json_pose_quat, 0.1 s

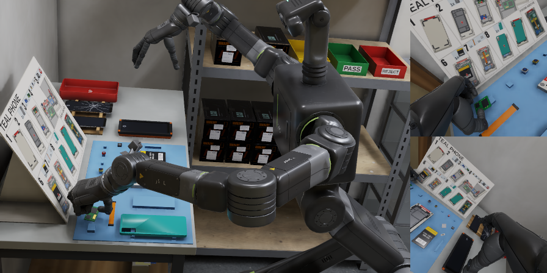R 451 -224 253, 0 0 -100, 100 0 0, 96, tips 15 -12 123, 21 106 124, 4 106 125, -13 107 122, -28 104 102. L 614 178 17, -2 -22 -98, -97 26 -4, 19, tips 17 -23 107, 17 -71 108, 6 -43 75, -10 -40 66, -21 -39 59. Base. Camera 548 1324 886, -15 -86 -48, -99 11 11
{"right": {"position": [0.451, -0.224, 0.253], "rotation": [0.001, -0.707, -0.707, 0.001], "gripper": 0.096, "thumb": [0.015, -0.012, 0.123], "index": [0.021, 0.106, 0.124], "middle": [0.004, 0.106, 0.125], "ring": [-0.013, 0.107, 0.122], "little": [-0.028, 0.104, 0.102]}, "left": {"position": [0.614, 0.178, 0.017], "rotation": [0.075, 0.605, -0.789, 0.083], "gripper": 0.019, "thumb": [0.017, -0.023, 0.107], "index": [0.017, -0.071, 0.108], "middle": [0.006, -0.043, 0.075], "ring": [-0.010, -0.040, 0.066], "little": [-0.021, -0.039, 0.059]}, "base": [0.000, 0.000, 0.000]}

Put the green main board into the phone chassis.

{"left": {"position": [0.614, 0.178, 0.015], "thumb": [0.017, -0.024, 0.107], "index": [0.016, -0.070, 0.108]}}
